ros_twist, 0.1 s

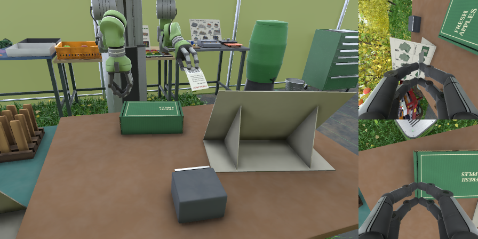R 520 -352 158, -3 6 -100, 57 82 3, 0, tips 18 -7 146, 18 6 146, -18 7 146, -18 -6 146. L 623 -72 241, 85 -24 -47, -45 14 -88, 0, tips 19 7 145, 18 -5 146, -18 -6 146, -18 6 146. Base. Camera 1321 -744 486, -67 59 -45, 65 76 3

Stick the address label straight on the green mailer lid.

right_twist: {linear: {x: 0.000, y: 0.000, z: 0.000}, angular: {x: 0.00, y: 0.00, z: 0.00}}
right_gripper: {position: 0.000}
right_thumb: {thumb_x: 0.000, thumb_y: 0.000, thumb_z: 0.000}
right_index: {index_x: 0.000, index_y: 0.000, index_z: 0.000}
right_middle: {middle_x: 0.000, middle_y: 0.000, middle_z: 0.000}
right_ring: {ring_x: 0.000, ring_y: 0.000, ring_z: 0.000}
left_twist: {linear: {x: -0.122, y: -0.246, z: -0.093}, angular: {x: -0.01, y: 0.01, z: -0.45}}
left_gripper: {position: 0.000}
left_thumb: {thumb_x: 0.000, thumb_y: 0.000, thumb_z: 0.000}
left_index: {index_x: 0.000, index_y: 0.000, index_z: 0.000}
left_middle: {middle_x: 0.000, middle_y: 0.000, middle_z: 0.000}
left_ring: {ring_x: 0.000, ring_y: 0.000, ring_z: 0.000}
cmd_vel: {linear: {x: 0.000, y: 0.000}, angular: {z: 0.00}}
